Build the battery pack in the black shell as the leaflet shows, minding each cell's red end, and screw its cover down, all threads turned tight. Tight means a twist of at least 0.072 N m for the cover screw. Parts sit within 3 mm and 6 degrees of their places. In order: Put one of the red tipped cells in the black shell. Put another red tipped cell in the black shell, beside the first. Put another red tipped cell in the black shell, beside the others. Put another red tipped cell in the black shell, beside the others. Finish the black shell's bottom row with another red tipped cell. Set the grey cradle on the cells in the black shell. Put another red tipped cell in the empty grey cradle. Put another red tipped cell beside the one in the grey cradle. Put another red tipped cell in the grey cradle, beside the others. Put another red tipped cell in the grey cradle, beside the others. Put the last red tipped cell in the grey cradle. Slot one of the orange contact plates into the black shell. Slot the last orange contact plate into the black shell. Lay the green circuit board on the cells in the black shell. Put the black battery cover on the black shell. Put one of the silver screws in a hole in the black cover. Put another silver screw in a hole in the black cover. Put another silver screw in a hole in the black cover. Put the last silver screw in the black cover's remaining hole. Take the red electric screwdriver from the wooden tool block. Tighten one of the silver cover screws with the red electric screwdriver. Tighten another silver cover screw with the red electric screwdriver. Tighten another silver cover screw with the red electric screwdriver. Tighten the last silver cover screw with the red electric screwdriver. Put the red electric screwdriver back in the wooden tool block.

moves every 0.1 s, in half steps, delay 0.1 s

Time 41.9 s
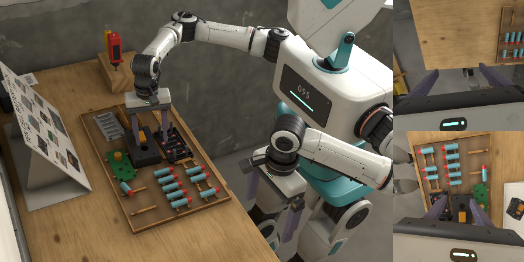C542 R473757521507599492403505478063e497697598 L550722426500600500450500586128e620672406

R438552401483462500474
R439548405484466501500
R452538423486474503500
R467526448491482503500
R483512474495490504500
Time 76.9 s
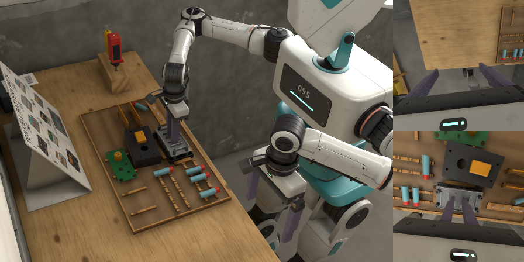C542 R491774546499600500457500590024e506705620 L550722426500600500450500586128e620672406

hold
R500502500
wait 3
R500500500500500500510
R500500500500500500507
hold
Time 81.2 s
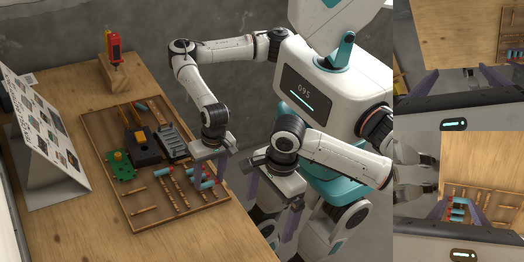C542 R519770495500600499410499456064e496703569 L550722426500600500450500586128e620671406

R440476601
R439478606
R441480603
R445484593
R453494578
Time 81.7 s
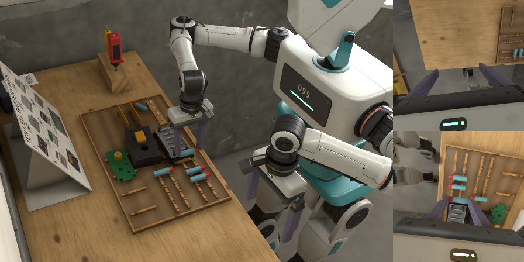C542 R502762524500600499410499457064e497701600 L550722426500600500450500586128e621671406

R470514548
R486532522
R496526508
hold
hold
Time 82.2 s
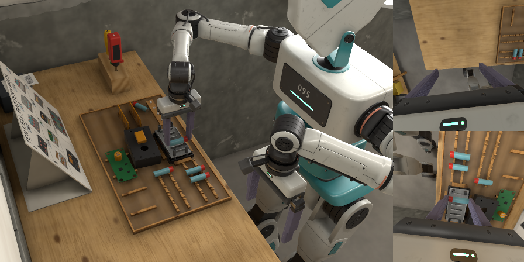C542 R495766536500600500410500457064e501702611 L550722426500600500450500586128e621671406

hold
R501514497
R501528497
R500530500
R500524500500500500510e500504500
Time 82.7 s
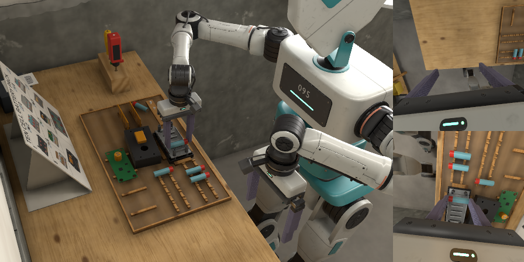C542 R496768536500600500410500457064e501704611 L550722426500600500450500586128e620671406

R500514500500500500508e500500500
Re500500500
hold
R501496502
R501476502
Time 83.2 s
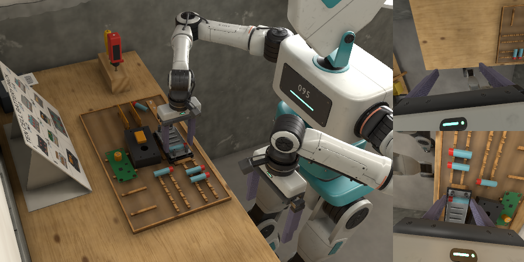C542 R496773536500600500410500457074e501704611 L550722426500600500450500586128e620671406

R496458506500504500500
R485462524500514500500
R471480546500524500500
R456496568500534500500
R445506587500544500500
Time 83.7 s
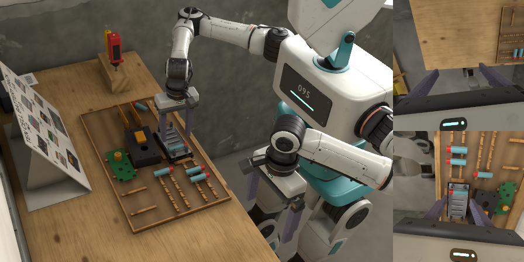C542 R492765542500600500406500466072e504702616 L550722426500600500450500586128e620671406

R442508594500550500500
R440508597500550500500
R440508597500550500500
R440510595501550502500
R440510597503550501500
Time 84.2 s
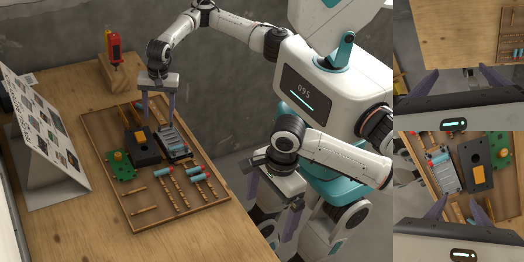C542 R478767565500600499400500507072e515702633 L550722426500600500450500586128e621671406

R440510595502548499500
R445510585500544500500
R455514571501536502500
R471524546501524502500
R486530522501512502500
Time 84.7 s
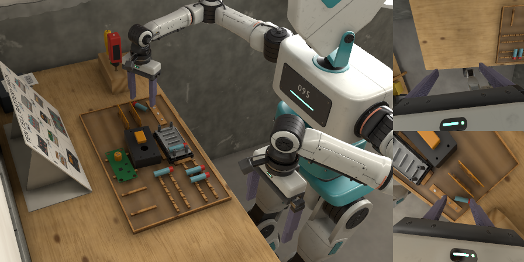C542 R462770592500600499415501552072e521702639 L550722426500600500450500586128e621671406

R494522508
hold
hold
hold
R500516500
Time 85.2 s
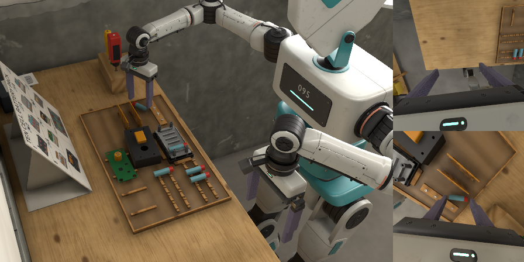C542 R460774595499600499418500557072e521703639 L550722426500600500450500586128e620671406

R500530500502500499500
R500524500
R499510498500498500487
hold
hold
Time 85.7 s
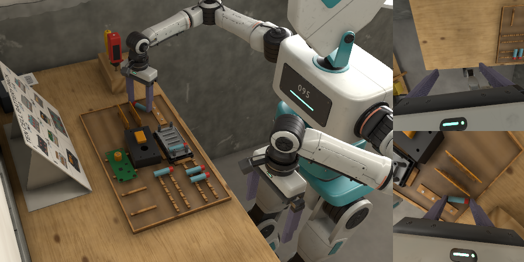C542 R460779595500600500417500556072e520703639 L550722426500600500450500586128e620671406

hold
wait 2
R502496499
R501472497
R506448492500496500500
R521452469500482500500
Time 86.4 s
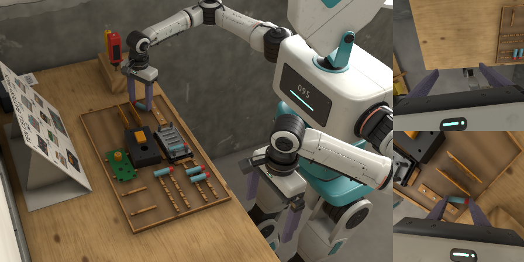C542 R460777595500600500417500556064e521703639 L550722426500600500450500586128e620671406

R537466443500468500500
R551474417500454500500e483494487
R563478400501444497500e474492475 Le501500502
R568480396501442497500
R568480396499442498500
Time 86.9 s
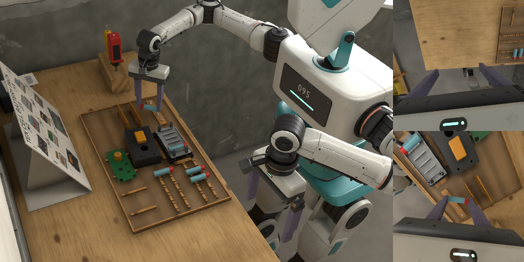C542 R471767577499600500403499524064e518701636 L550722426500600500450500586128e621671406

R567480394499440498500
R566482397499442498500
R559486408499448498500
R550494423497456499500e466494444
R532514451498472501500e481498464 Le499506498
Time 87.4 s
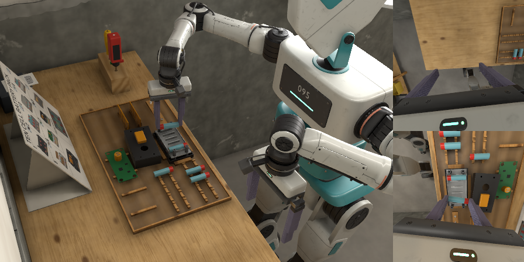C542 R489762549500600501405500470064e506701621 L550722426500600500450500586128e620671407

R515532476498488501500e493506481
R505524490499496498500
hold
hold
R500514500498498501500
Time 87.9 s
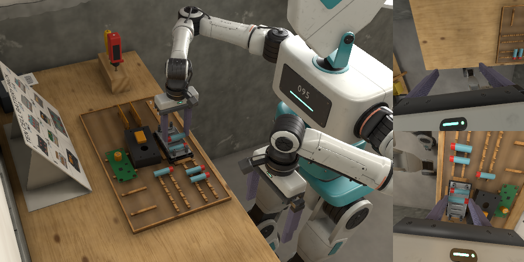C542 R493766541500600500410500457064e503701615 L550722426500600500450500586128e620672406

R499528498
R499532498
R499526498500500500510
R500516500500500500508
hold
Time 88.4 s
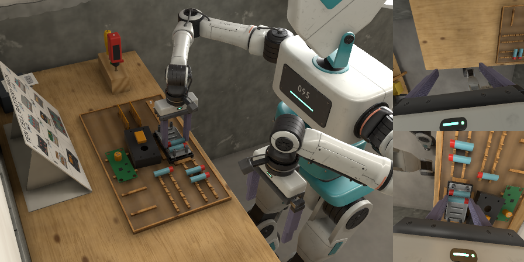C542 R493772541500600500410500456064e503704616 L550722426500600500450500586128e620672406

hold
hold
R500500500
R500494500
R501470497
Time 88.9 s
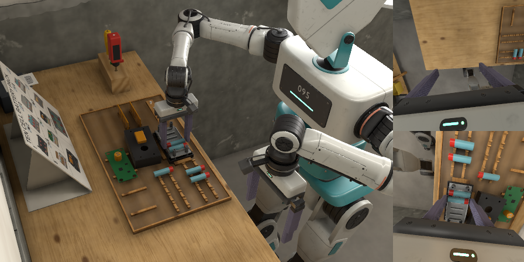C542 R493773541500600500410500456072e503704616 L550722426500600500450500586128e620672406

R507450489
R524466466
R540494439
R554520418
R561534407
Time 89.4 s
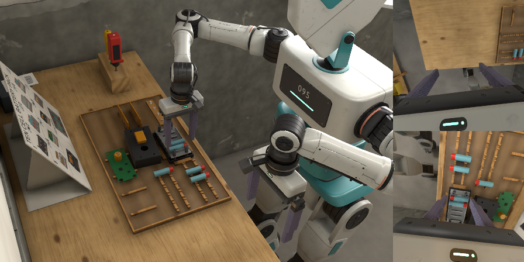C542 R498766533500600500410499456072e500702609 L550722426500600500450500586128e620672406

R553532420e482512413
R538522445e491502437
R518510473498502501500e496500472
Re500502494
R500500500
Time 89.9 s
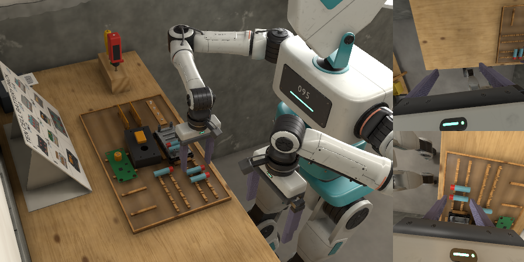C542 R510773516500600500410500456072e496705589 L550722426500600500450500586128e620672406

hold
R500504500
R498516501
R498526501
R498520501
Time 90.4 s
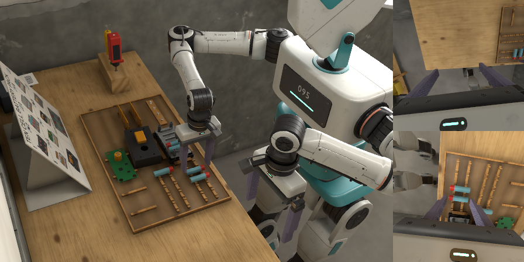C542 R510774515499600500410499457072e496706589 L550722426500600500450500586128e620672406

R500508500500500500487
hold
R500502500
hold
hold
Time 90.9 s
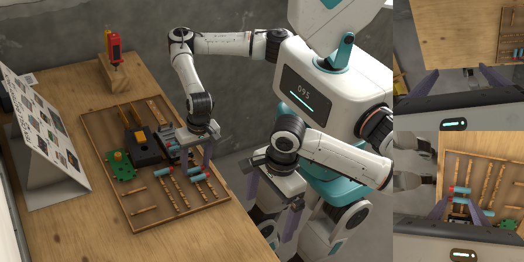C542 R510777515500600500410499457064e496707589 L550722426500600500450500586128e620672406

hold
R500496500
R499474503
R495450510
R478446535
R460454562
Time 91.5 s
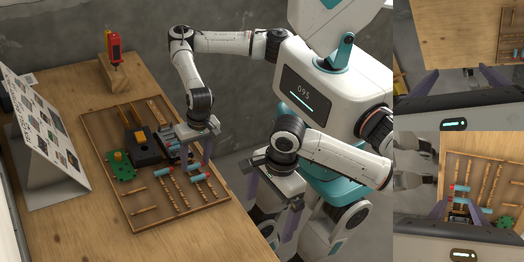C542 R509771516499600500410499457064e496704591 L550722426500600500450500586128e620672406

R448466582
R443478592
R444484589
R449490579
R465510552
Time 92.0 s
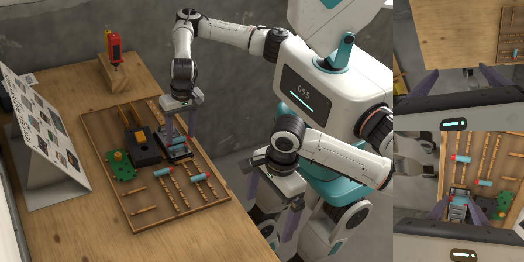C542 R496763538500600499410499457064e502701613 L550722426500600500450500586128e620672406

R482526527
R493520511
R499508503
hold
hold
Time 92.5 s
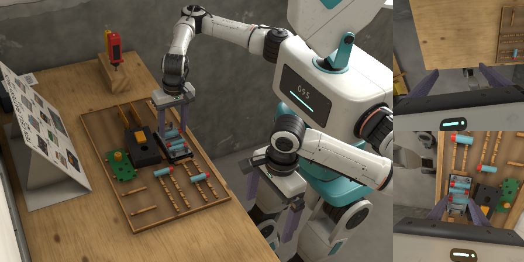C542 R491766546500600500410500457064e505702620 L550722426500600500450500586128e620672406

R502512499
R502526499500498500500
R502530499
R500526500500500500510
R500516500498500501508
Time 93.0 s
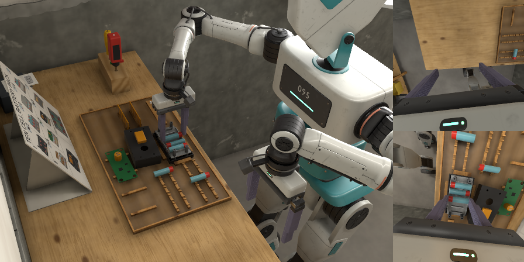C542 R491771546500600500410500456064e506704620 L550722426500600500450500586128e620672406

hold
R500500500500500500500
R499494498e497488497
R501472497e499484496
R507452489
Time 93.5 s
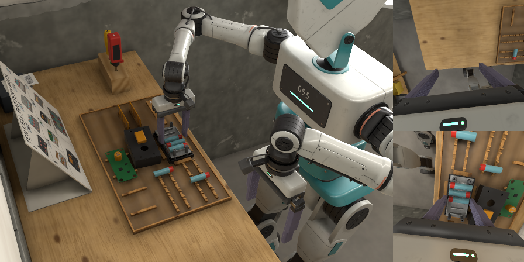C542 R491772546500600500410499456072e506704620 L550722426500600500450500586128e620672406

R522466465
R537490436
R552510412
R562522398
R563526395500502500500e472510389
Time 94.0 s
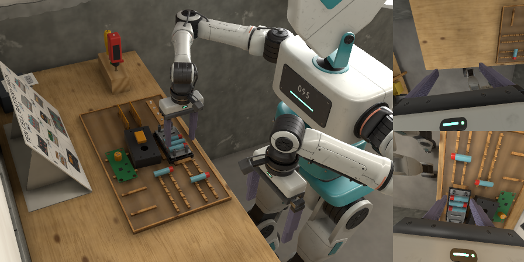C542 R497766536499600500410499456072e500703608 L550722426500600500450500586128e620672406

R560524399e482508392
R548520420e491510414
R534514446e498506439
R518506473
hold
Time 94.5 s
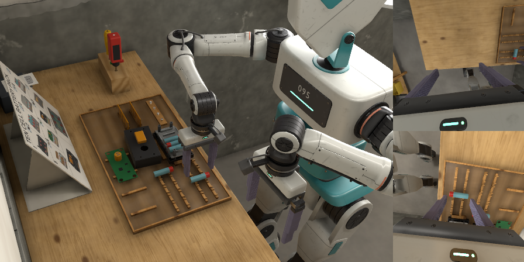C542 R513772509499600501410500457072e495705582 L550722426500600500450500586128e620672406

hold
hold
R498516501
R497530499
R498524501
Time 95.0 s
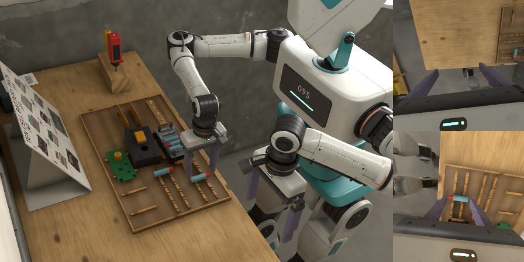C542 R514774508499600500410499457072e495706581 L550722426500600500450500586128e620672406

R498510501500500500487
hold
hold
hold
hold
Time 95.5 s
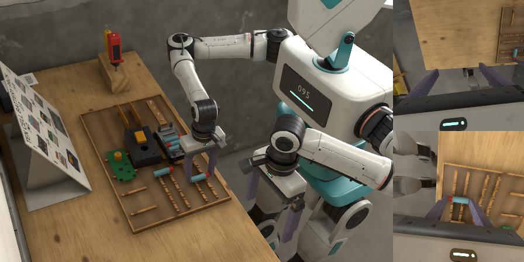C542 R513777508499600500410499457064e496707581 L550722426500600500450500586128e620672406

hold
R500496500
R500472500500502500500
R499448503500508500500
R492450513500528500500
R485466524499550498500
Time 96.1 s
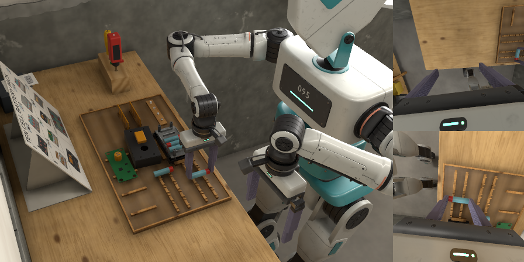C542 R513771508499600500409499459064e495705581 L550722426500600500450500586128e620672406

R481480532499566498500
R479490537500578500500
R478494539500582500500
R476494540502582499500
R476496540502582499500
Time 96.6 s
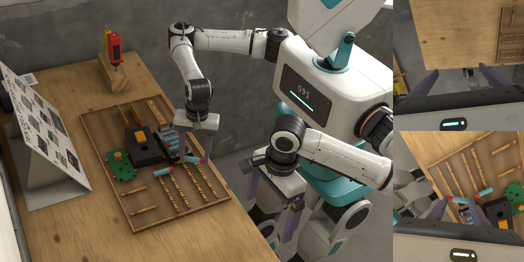C542 R508766517500600499403500523064e496703592 L550722426500600500450500586128e620672406

R478496539500582500500e508492542
R478494539500582500500
R478494539502582499500
R477496538502582499500
R475494538500584500500
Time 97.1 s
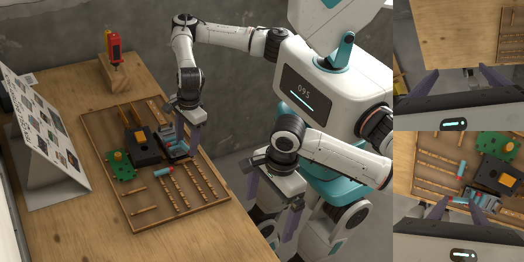C542 R502764528500600500448500586064e498702603 L550722426500600500450500586128e620672406

R476494540500584500500
R478494539500582500500
R478494539502582499500
R478494539502582499500e514492533
R477496538500582500500e516492535
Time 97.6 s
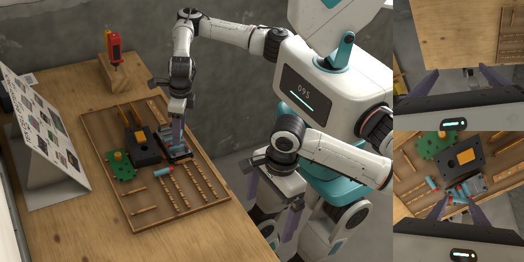C542 R495763539500600500526500597064e502702614 L550722426500600500450500586128e620672406

R477496538500582500500e517498532
R479496537500578500500e518500528
R480500533500568500500e515498524
R486516522502546499500
R493530511502522499500
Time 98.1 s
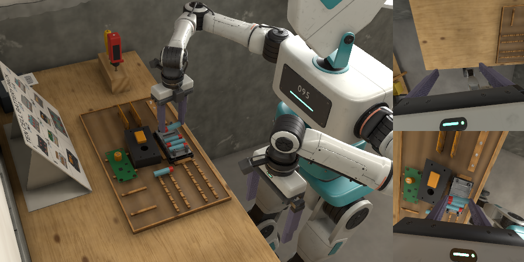C542 R489762550500600499585501553064e507701623 L550722426500600500450500586128e620672406

R499522503501508502500
R500506500
hold
R500500500
R500502500499500498500
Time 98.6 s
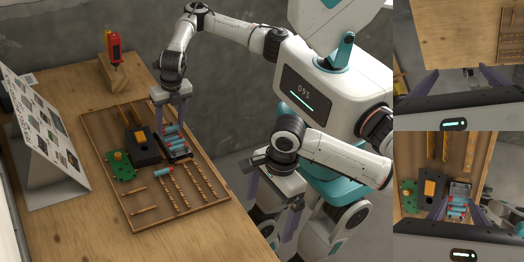C542 R488766551499600500590501544064e508702624 L550722426500600500450500586128e620672406

R500514500
R503524501
R503528501
R500526500500500500510
R500516500500500500508
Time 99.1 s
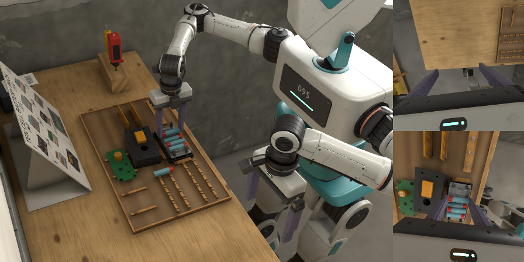C542 R489771551500600500590500544064e508703624 L550722426500600500450500586128e620672406

hold
hold
R500494500
R499474496
R498456488
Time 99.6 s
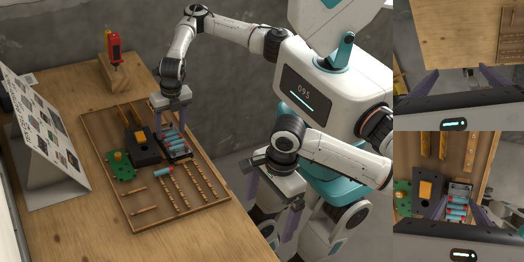C542 R489772551500600500590500544072e508704624 L550722426500600500450500586128e620672406

R497464461
R494484428
R491500400
R490506385e459496394
R490510387
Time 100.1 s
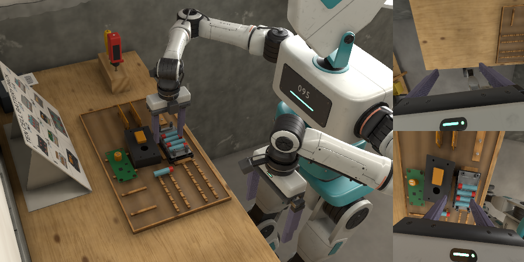C542 R487766536500600500590500544072e501702610 L550722426500600500450500586128e620672406

R490514398
R492528429
R496536463
R498524488
R499508498
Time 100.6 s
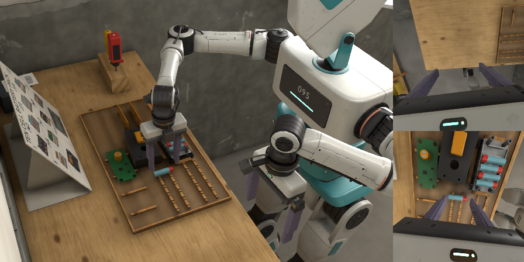C542 R485771513500600500590499544072e496704588 L550722426500600500450500586128e620672406

hold
hold
R498516501
R497530499500502500500
R499524498
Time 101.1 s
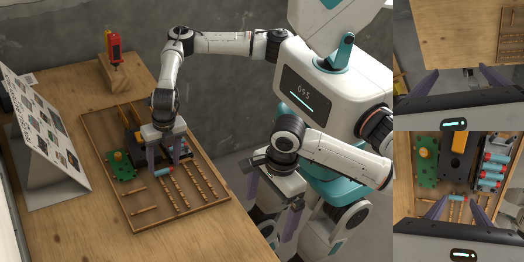C542 R485774513500600500590500544072e496705588 L550722426500600500450500586128e620672406

R500510500501500502487
hold
hold
hold
R500496500
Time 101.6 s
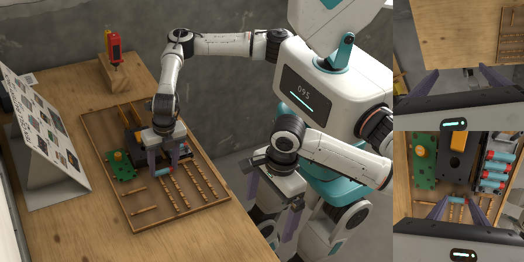C542 R485777513499600500590501543064e496707587 L550722426500600500450500586128e620672406

R501474502
R501450508
R501444534
R501450563
R501464589499500498500
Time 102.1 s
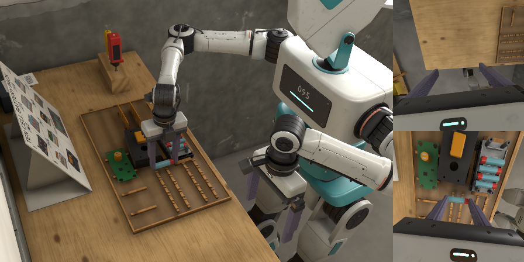C542 R485768516499600500590501543064e496703591 L550722426500600500450500586128e620672406

R503478605
R505484611
R504486609
R502492597
R502502578
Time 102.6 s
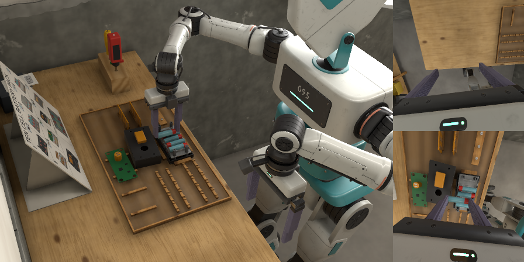C542 R486762541499600499590501543064e504701618 L550722426500600500450500586128e620672406

R502520548
R501532521
R500524506e502498506
hold
hold
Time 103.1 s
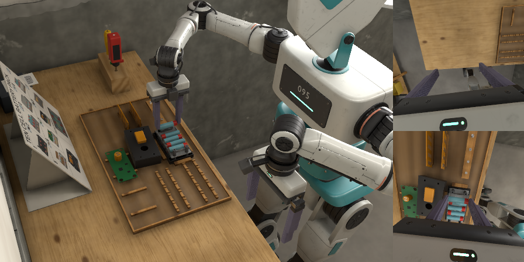C542 R486766556500600500590500543064e510702627 L550722426500600500450500586128e620672406

hold
R500514500
R499526498500498500500
R500530500
R500524500500500500510
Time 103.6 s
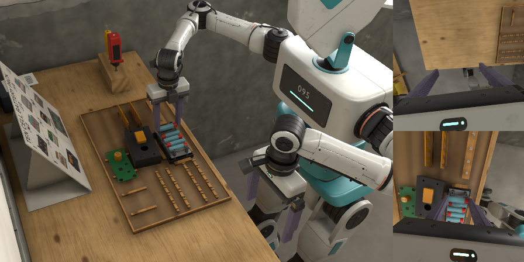C542 R486769556500600500590500544064e510702627 L550722426500600500450500586128e620672406

R500514500500500500508
hold
hold
hold
hold
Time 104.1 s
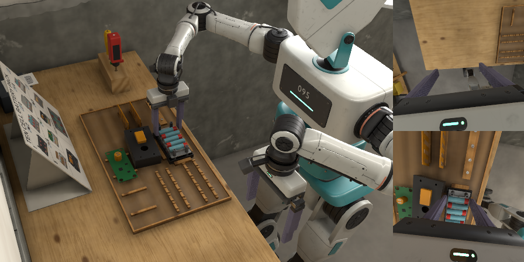C542 R486773556500600500590500544072e510703627 L550722426500600500450500586128e620672406

R500496500
R498474501500498500500
R494454502500494500540
R481464511500478500540
R462484519500458500540
R442498527500438500540
